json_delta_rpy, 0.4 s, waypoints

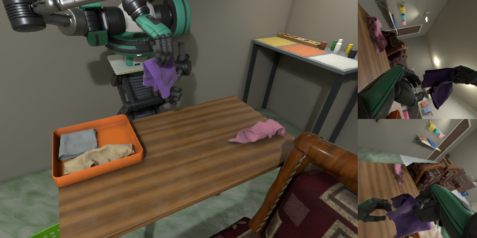R 499 -66 304, 1 0 -100, 82 57 1, 1, tips 15 42 122, 21 58 125, 4 58 124, -12 54 122, -27 56 109. L 452 -34 168, 53 -68 50, -79 -61 1, 19, tips 15 -30 124, 21 -64 126, 4 -64 125, -13 -65 121, -28 -67 109. Base. Camera 1140 -333 541, -73 38 -56, 46 89 1

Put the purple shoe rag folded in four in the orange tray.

{"right": {"position": {"x": 0.0, "y": -0.1, "z": 0.0}, "grip": 0.00, "thumb": {"thumb_x": 1.0, "thumb_y": 4.9, "thumb_z": -1.1}, "index": {"index_x": -0.5, "index_y": -3.4, "index_z": -1.6}, "middle": {"middle_x": 0.1, "middle_y": -2.2, "middle_z": -0.9}, "ring": {"ring_x": 0.0, "ring_y": 0.2, "ring_z": 0.0}, "little": {"little_x": 0.1, "little_y": 0.0, "little_z": 0.0}}, "left": {"position": {"x": 6.9, "y": -9.5, "z": 7.7}, "rotation": {"roll": -0.2, "pitch": -0.4, "yaw": 0.0}, "grip": 0.17, "thumb": {"thumb_x": 0.0, "thumb_y": -2.9, "thumb_z": -0.5}, "index": {"index_x": 0.0, "index_y": 1.1, "index_z": -0.2}, "middle": {"middle_x": 0.0, "middle_y": 0.2, "middle_z": 0.0}, "ring": {"ring_x": 0.0, "ring_y": 1.5, "ring_z": 0.0}, "little": {"little_x": 0.0, "little_y": 1.0, "little_z": 0.0}}}
